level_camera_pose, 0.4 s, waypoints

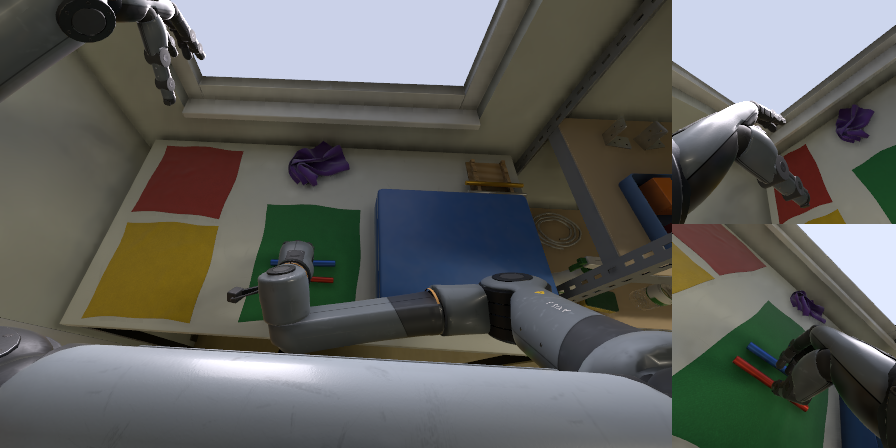R -93 620 233, -1 100 0, 3 0 100, 18, tips 17 29 124, 25 65 125, 6 64 124, -14 64 121. L -247 274 438, 0 100 0, -5 0 -100, 96, tips 17 13 122, 29 -106 123, 6 -107 125, -18 -107 121. Base. Head 3 60. Camera 1471, 0 87 50, 100 0 0
R477655308499600500503500600018t500500500i500500500m500500500r500500500 L438568360500600500495500400096t500500500i500500500m500500500r500500500 B500500500 E500500

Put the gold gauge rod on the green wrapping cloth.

R491640319500600506507494600018t500501500i500499500m500499500r500499500
